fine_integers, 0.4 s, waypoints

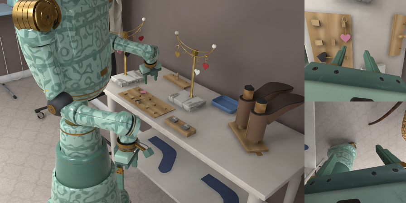R 371 -296 99, 0 0 -100, 0 -100 0, 110. L 189 456 101, -11 37 -92, 71 68 19, 49. Base. Camera 723 -1097 881, -28 83 -49, 94 33 2
37135,-29561,9935,-31406,1,6,11000,18920,45597,10124,-10837,-26468,-4446,4950,0,0,0

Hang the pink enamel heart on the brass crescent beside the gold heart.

37163,-29558,9930,-31411,0,1,11000,14462,46716,6566,-8317,-29081,-544,4950,1,16,2
